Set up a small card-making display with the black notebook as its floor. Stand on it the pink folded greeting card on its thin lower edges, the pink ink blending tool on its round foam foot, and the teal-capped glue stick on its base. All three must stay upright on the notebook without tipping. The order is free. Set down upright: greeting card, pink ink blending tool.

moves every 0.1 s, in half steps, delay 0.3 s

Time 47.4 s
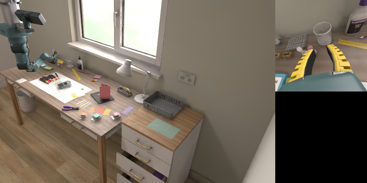C531 R292754829540555573588499452038e265720713

hold
hold
hold
hold
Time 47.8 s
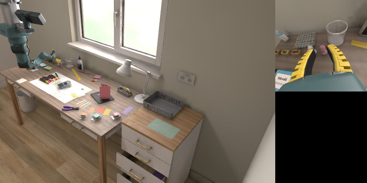C531 R284755836535555576591499459038e263717719

hold
hold
R502500500
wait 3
R504514510500498500493
R510528522
R515538530
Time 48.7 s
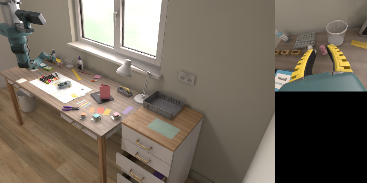C531 R285755836534555576591500459038e263717719

R515540532
R515538528
R511530524
R506518512
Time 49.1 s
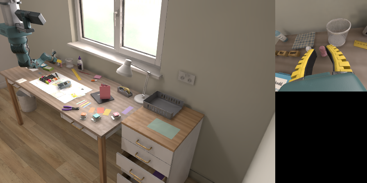C531 R286760840534555577592500460032e264716723

R502506504
hold
hold
hold
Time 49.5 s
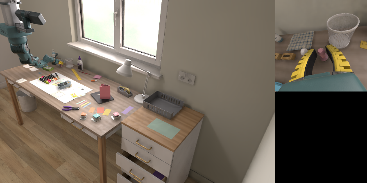C531 R289766845534555577592500460032e265714731

hold
R500500500500500500482
hold
hold
hold
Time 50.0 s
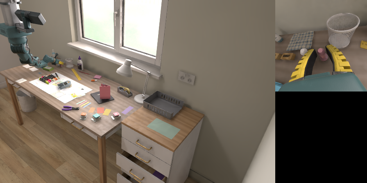C531 R289766845534555577592500460032e265713731

hold
hold
R500500500500500500494
hold
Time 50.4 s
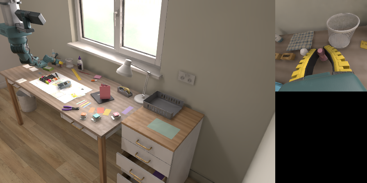C531 R289766845534555577592500460017e265713731

R500490500
R500474498
R496458492
R492444482
R489444476
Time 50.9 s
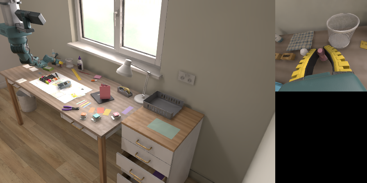C531 R289765845534555577592500460017e265713730

R490458478
R492476486
R498488496
hold
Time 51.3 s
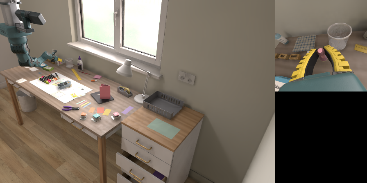C531 R288755842533555577592500460017e264714725

hold
hold
R512500484500504500500
R527498469500508500500
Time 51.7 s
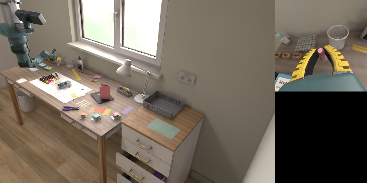C531 R287751840534555577592500460017e264714722

R545500447500514500500
R559498433500518500500
R570498421500520500500
R574498416500522500500
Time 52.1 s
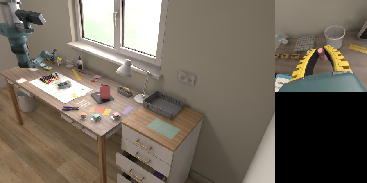C531 R289751837536555576591500457017e264715720

R576496416500524498500
R576496416500524498500
R576496414500524498500
R576498414500524500500
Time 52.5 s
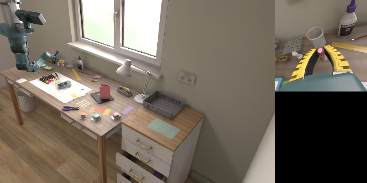C531 R303751821545555570584501445017e268720707

R576498414500524500500
R576498416500524498500
R574498414500524498500
R574498414500524500500
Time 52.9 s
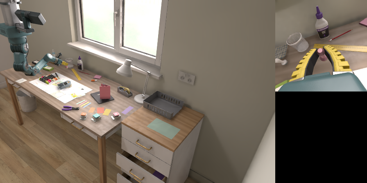C531 R320750803557555562573500432017e270723696

R574498414500524500500
R574500414500522498500
R574502414498522498500
R574500414498524500500
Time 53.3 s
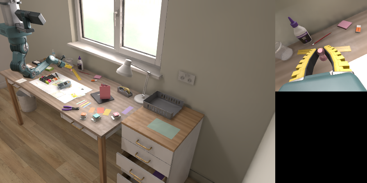C531 R336749784566555551561501421017e271724686

R574500414500524500500
R574502414500524498500
R574502414500524498500
R574500414500524500500
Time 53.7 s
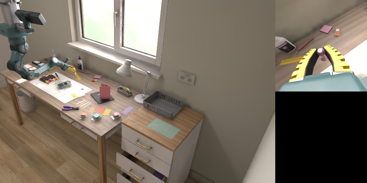C531 R352749766574555540547500412017e270724680

R574502414498524500500
R574504414498524500500
R574504414500522498500
R572502412500522498500
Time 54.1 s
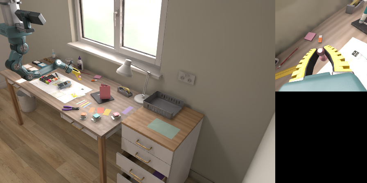C531 R368750747579555527532501405017e270724679

R572504414500524500500
R574504414500524500500
R574506414498524500500
R572506412498524500500
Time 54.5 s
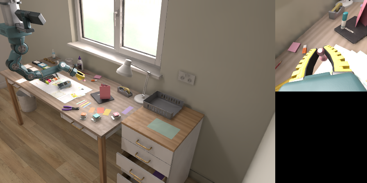C531 R383750728583554514516500401017e274724681

R572504414500524500500
R572506416500522500500
R570516423498520500500
R561528433498518500500
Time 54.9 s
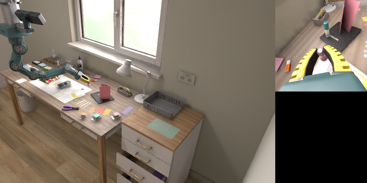C531 R399752710584555499499500400017e282724684

R545536457
R526540481500504498500
R512536496
R504528502500500500500
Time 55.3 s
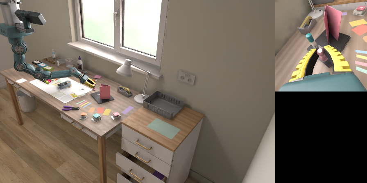C531 R414755693582555486484500401017e294723686

R500516502
hold
hold
hold
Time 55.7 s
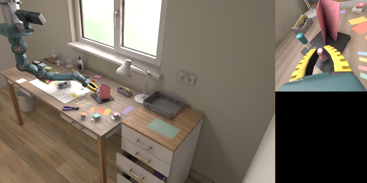C531 R417762691582554484482500402017e297723686

R500502500500500500519
hold
R500500500
hold
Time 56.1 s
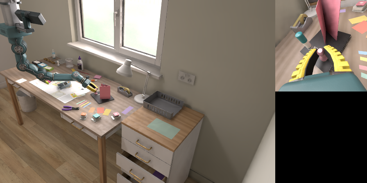C531 R417763691582554485482500402017e297723686

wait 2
R498498502
R484488504
R466478507
R448464509
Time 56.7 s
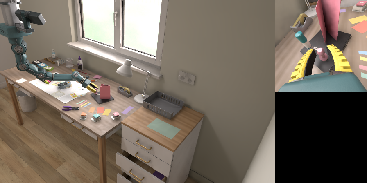C531 R417763691582554485482500402037e297723686

R438448511
R442434511
R452428509
R468438507
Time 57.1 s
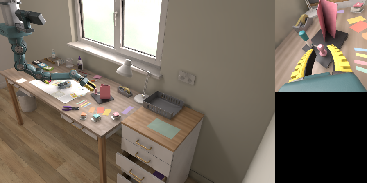C531 R411759692583554485482500402037e291724685

R480458504
R490478502
hold
hold
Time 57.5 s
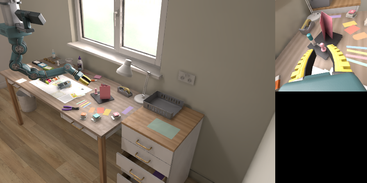C531 R400745694583554485482500402037e282723683

hold
hold
hold
hold
